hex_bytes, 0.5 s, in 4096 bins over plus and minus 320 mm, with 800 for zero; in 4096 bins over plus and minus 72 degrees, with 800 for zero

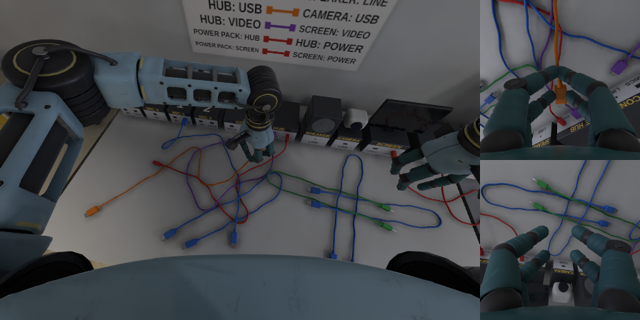R 369 378 171, 0 100 1, -100 0 0, 27, tips 19 -21 131, 19 22 131, -19 22 131, -19 -22 131. L 41 467 291, 0 100 0, -62 0 79, 0, tips 18 1 130, 19 -8 131, -19 -12 130, -19 15 131. Base. Head 0 60. Camera 568, 0 87 50, 100 0 0

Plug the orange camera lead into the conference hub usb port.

800800800800800800C1E8008008008008008008008008008008008007058D89108047F945FFFF800800800800800800800800800800800800800800800800800
